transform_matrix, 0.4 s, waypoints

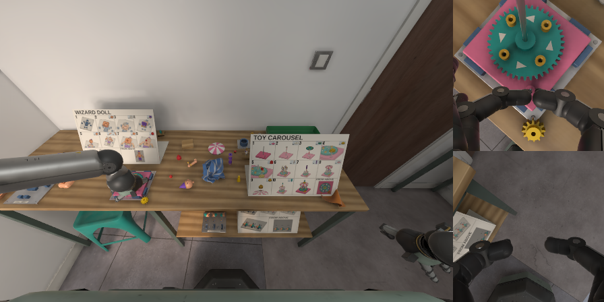R 268 -599 75, 25 -37 -89, -82 -57 0, 32, tips 0 -25 129, 23 103 129, 0 24 131, -23 100 131. L 499 426 60, 39 36 -85, 59 -81 -7, 0, tips 0 13 127, 23 -81 144, 0 -5 127, -23 -79 145. Base. Head 0 46. Camera 133 0 678, 69 0 -72, 0 -100 0
right matrix: 0.510 -0.822 0.253 0.268 -0.735 -0.569 -0.369 -0.599 0.447 0.002 -0.895 0.075; gripper: 0.032; thumb: 0.000 -0.025 0.129; index: 0.023 0.103 0.129; middle: 0.000 0.024 0.131; ring: -0.023 0.100 0.131
left matrix: 0.706 0.588 0.394 0.499 0.472 -0.806 0.358 0.426 0.528 -0.067 -0.847 0.060; gripper: 0.000; thumb: 0.000 0.013 0.127; index: 0.023 -0.081 0.144; middle: 0.000 -0.005 0.127; ring: -0.023 -0.079 0.145
base: 0.000 0.000 0.000
head: 0.000 0.802

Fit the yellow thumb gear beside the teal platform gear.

right matrix: 0.510 -0.822 0.254 0.268 -0.735 -0.569 -0.369 -0.600 0.448 0.002 -0.894 0.075; thumb: 0.000 -0.026 0.129; index: 0.023 0.102 0.129; ring: -0.023 0.103 0.129
left matrix: 0.706 0.587 0.396 0.499 0.470 -0.807 0.358 0.426 0.529 -0.067 -0.846 0.050; thumb: 0.000 0.008 0.129; index: 0.023 -0.103 0.129; middle: 0.000 -0.004 0.130; ring: -0.023 -0.103 0.129
